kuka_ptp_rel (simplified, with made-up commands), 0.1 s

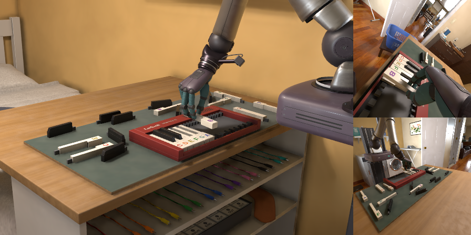R joints -17 45 -24 110 -107 -57 34, 452 97 88, 1 0 -100, 6 100 0, 7, tips 16 36 124, 24 59 126, 6 58 125, -10 42 56, -22 42 51. Torso joints 727. Base. Camera -356 1037 496, 65 -69 -32, -72 -69 3

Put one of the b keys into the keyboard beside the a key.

PTP_REL {A1 0.37, A2 0.86, A3 0.30, A4 -0.24, A5 0.37, A6 0.09, A7 -1.03}
GRIP(0.0)
